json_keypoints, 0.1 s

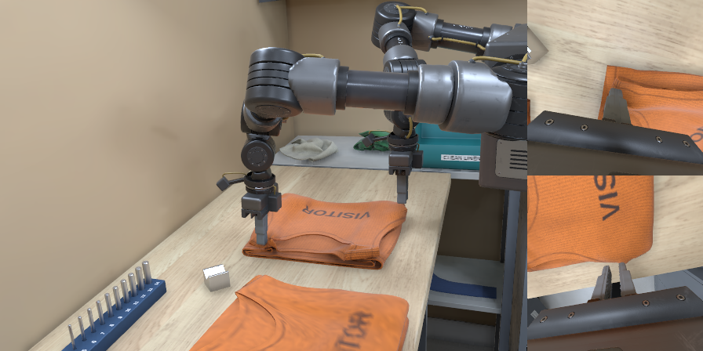R 336 14 984, 0 0 -100, 20 -98 0, 15. L 578 267 939, 5 1 -100, 20 -98 0, 0. Base. Camera -75 1183 1470, 54 -78 -32, -84 -54 -8
{"right": {"points": [335.9, 13.4, 1103.9, 332.4, 31.1, 984.0, 339.3, -3.4, 983.8]}, "left": {"points": [571.2, 265.3, 1059.0, 579.5, 256.8, 939.2, 575.5, 276.4, 939.2]}, "base": [0.0, 0.0, 0.000]}

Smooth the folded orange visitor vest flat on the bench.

{"right": {"points": [335.9, 13.7, 1104.0, 332.5, 31.5, 984.1, 339.5, -3.0, 983.9]}, "left": {"points": [559.1, 267.8, 1056.8, 567.3, 258.9, 937.0, 563.2, 278.9, 937.0]}}
